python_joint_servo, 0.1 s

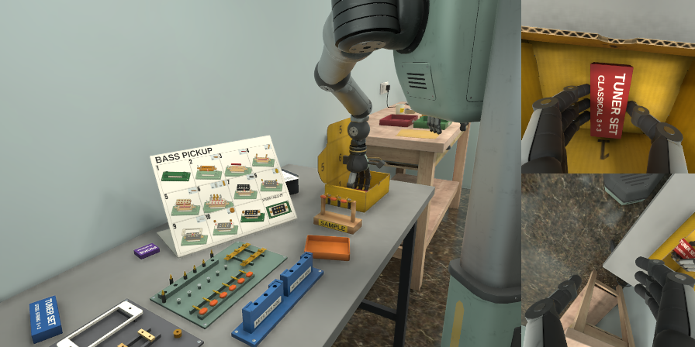R joints 110 48 -121 103 -72 9 57, 525 -304 256, 0 0 -100, 9 100 0, 79, tips 0 -49 145, 23 48 147, 0 48 147, -23 48 147. L joints 73 -5 -114 42 -61 4 96, 593 -4 25, 2 -2 -100, -69 73 -3, 50, tips 0 35 145, 23 -33 147, 0 -33 147, -23 -33 147. Torso joints 860. Base. Camera -596 543 516, 94 -15 -31, -17 -98 -4
right.servo_j([1.926, 0.844, -2.108, 1.795, -1.260, 0.164, 0.999])
right.gripper.move(0.079)
right.move_thumb(0.000, -0.049, 0.145)
right.move_index(0.023, 0.048, 0.147)
right.move_middle(0.000, 0.048, 0.147)
right.move_ring(-0.023, 0.048, 0.147)
left.servo_j([1.276, -0.096, -1.983, 0.740, -1.066, 0.063, 1.675])
left.gripper.move(0.050)
left.move_thumb(0.000, 0.035, 0.145)
left.move_index(0.023, -0.033, 0.147)
left.move_middle(0.000, -0.033, 0.147)
left.move_ring(-0.023, -0.033, 0.147)
torso.move(0.860)
base.move(0.000, 0.000, 0.000)

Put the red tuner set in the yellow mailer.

right.gripper.move(0.080)
right.move_thumb(0.000, -0.050, 0.145)
right.move_ring(-0.023, 0.048, 0.146)
left.servo_j([1.277, -0.096, -1.982, 0.741, -1.067, 0.063, 1.675])
left.gripper.move(0.056)
left.move_thumb(0.000, 0.039, 0.145)
left.move_index(0.023, -0.037, 0.147)
left.move_middle(0.000, -0.037, 0.147)
left.move_ring(-0.023, -0.037, 0.147)
